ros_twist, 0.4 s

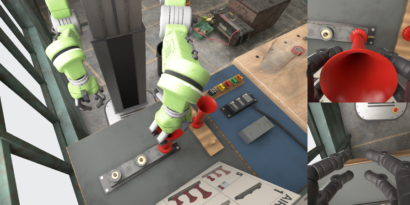R 260 -197 121, 0 0 -100, 0 100 0, 17, tips 18 -17 146, 18 17 146, -18 16 146, -18 -16 146. L 498 13 209, 0 0 -100, -23 97 0, 46, tips 18 31 146, 18 -31 146, -18 -31 147, -18 31 146. Base. Camera 658 -114 715, -46 20 -86, 36 93 3

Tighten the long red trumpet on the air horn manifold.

right_twist: {linear: {x: 0.000, y: 0.000, z: 0.000}, angular: {x: 0.00, y: 0.00, z: 0.00}}
right_gripper: {position: 0.017}
right_thumb: {thumb_x: 0.000, thumb_y: 0.000, thumb_z: 0.000}
right_index: {index_x: 0.000, index_y: 0.000, index_z: 0.000}
right_middle: {middle_x: 0.000, middle_y: 0.000, middle_z: 0.000}
right_ring: {ring_x: 0.000, ring_y: 0.000, ring_z: 0.000}
left_twist: {linear: {x: -0.001, y: 0.000, z: -0.001}, angular: {x: -0.01, y: -0.01, z: 1.89}}
left_gripper: {position: 0.028}
left_thumb: {thumb_x: 0.000, thumb_y: -0.027, thumb_z: 0.000}
left_index: {index_x: 0.000, index_y: 0.026, index_z: 0.000}
left_middle: {middle_x: 0.000, middle_y: 0.027, middle_z: 0.000}
left_ring: {ring_x: 0.000, ring_y: -0.027, ring_z: 0.000}
cmd_vel: {linear: {x: 0.000, y: 0.000}, angular: {z: 0.000}}
